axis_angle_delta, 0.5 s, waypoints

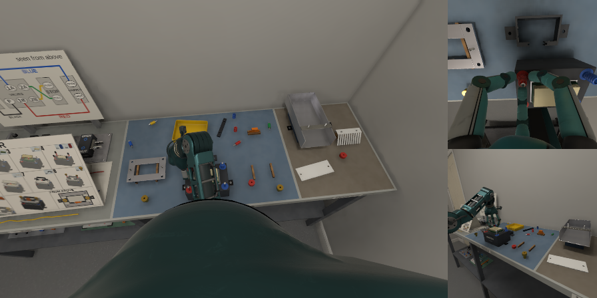R 449 68 957, 5 -1 -100, -57 -82 -2, 25, tips 0 -21 152, 19 11 153, -17 10 152. Base. Camera 97 -11 1648, 51 -8 -86, -16 -99 0

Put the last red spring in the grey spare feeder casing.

position: 1.1 -0.5 3.2; rotation: 0.31 -0.90 -0.31 0.9; gripper: 3.2; thumb: 0.0 -0.3 0.0; index: 0.3 0.1 -0.1; middle: -0.4 0.2 0.0
base: 0.0 0.0 0.0
